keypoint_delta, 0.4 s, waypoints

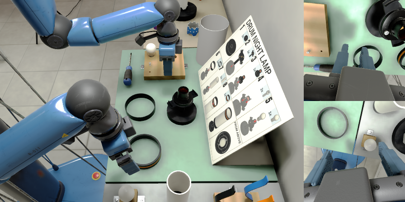R -90 551 283, 16 98 7, 37 0 -93, 94. L 29 614 630, 2 100 -5, -11 -4 -99, 26. Base. Camera 1554, -4 78 62, 100 5 0

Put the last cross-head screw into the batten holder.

R500500500 L485519532524503514468500502
